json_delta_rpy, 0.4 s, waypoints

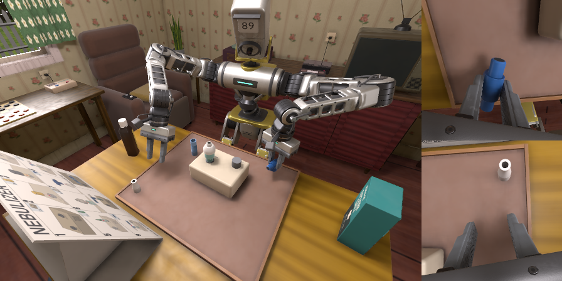R 600 -138 108, 41 3 -91, 11 -99 2, 42. L 403 240 78, 0 0 -100, -39 -92 0, 24. Base. Camera 951 299 584, -68 -40 -62, -49 87 -3

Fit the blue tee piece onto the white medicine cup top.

{"right": {"position": {"x": 85.6, "y": -25.6, "z": -14.7}, "rotation": {"roll": 1.6, "pitch": -5.5, "yaw": -10.2}}, "left": {"position": {"x": 28.6, "y": -59.6, "z": 53.0}, "rotation": {"roll": 0.1, "pitch": 0.1, "yaw": -21.4}, "grip": 0.12}, "base": {"forward": 0.1, "left": -0.1, "turn_left": 0.0}}
